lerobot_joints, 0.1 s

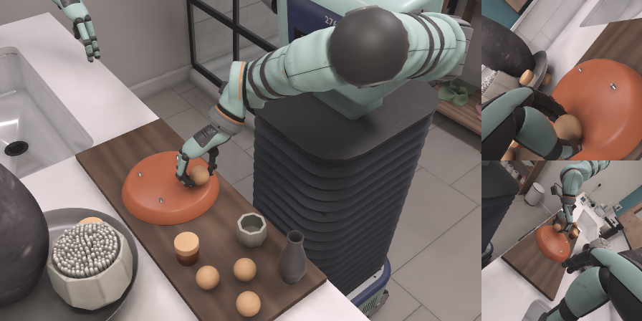R joints 103 88 -90 93 -64 85 88, 481 -298 197, 0 0 -100, 7 100 0, 81, tips 13 -10 103, 18 89 104, 3 90 105. L joints 120 44 -113 127 73 -72 137, 437 44 62, 0 0 -100, -99 11 0, 30, tips 13 -17 104, 18 -60 105, 4 -59 104. Torso joints 228. Base. Camera 771 604 696, -45 -58 -68, -79 61 0
{"right_j1.pos": 102.8, "right_j2.pos": 88.2, "right_j3.pos": -89.6, "right_j4.pos": 92.6, "right_j5.pos": -63.6, "right_j6.pos": 84.9, "right_j7.pos": 87.6, "right_grip.pos": 100, "right_thumb_x.pos": 12.6, "right_thumb_y.pos": -10.3, "right_thumb_z.pos": 103.3, "right_index_x.pos": 17.8, "right_index_y.pos": 89.0, "right_index_z.pos": 104.3, "right_middle_x.pos": 3.4, "right_middle_y.pos": 89.6, "right_middle_z.pos": 105.3, "left_j1.pos": 120.1, "left_j2.pos": 43.5, "left_j3.pos": -112.7, "left_j4.pos": 126.6, "left_j5.pos": 73.3, "left_j6.pos": -72.2, "left_j7.pos": 136.7, "left_grip.pos": 37, "left_thumb_x.pos": 12.6, "left_thumb_y.pos": -17.4, "left_thumb_z.pos": 104.4, "left_index_x.pos": 17.8, "left_index_y.pos": -60.4, "left_index_z.pos": 105.2, "left_middle_x.pos": 3.7, "left_middle_y.pos": -59.3, "left_middle_z.pos": 104.3, "t1.pos": 228.1, "forward.pos": 0.0, "left.pos": 0.0, "turn_left.pos": 0.0}

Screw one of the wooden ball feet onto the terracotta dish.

{"right_j1.pos": 103.0, "right_j2.pos": 88.3, "right_j3.pos": -89.5, "right_j4.pos": 92.6, "right_j5.pos": -63.6, "right_j6.pos": 85.1, "right_j7.pos": 87.5, "right_grip.pos": 100, "right_thumb_x.pos": 12.6, "right_thumb_y.pos": -10.3, "right_thumb_z.pos": 103.3, "right_index_x.pos": 17.8, "right_index_y.pos": 89.0, "right_index_z.pos": 104.3, "right_middle_x.pos": 3.4, "right_middle_y.pos": 89.6, "right_middle_z.pos": 105.3, "left_j1.pos": 116.7, "left_j2.pos": 51.7, "left_j3.pos": -112.8, "left_j4.pos": 127.0, "left_j5.pos": 60.8, "left_j6.pos": -51.6, "left_j7.pos": 105.1, "left_grip.pos": 19, "left_thumb_x.pos": 14.6, "left_thumb_y.pos": -36.4, "left_thumb_z.pos": 99.4, "left_index_x.pos": 17.3, "left_index_y.pos": -48.6, "left_index_z.pos": 102.4, "left_middle_x.pos": 3.9, "left_middle_y.pos": -55.1, "left_middle_z.pos": 103.4, "t1.pos": 227.0, "forward.pos": -0.1, "left.pos": 0.0, "turn_left.pos": 0.0}
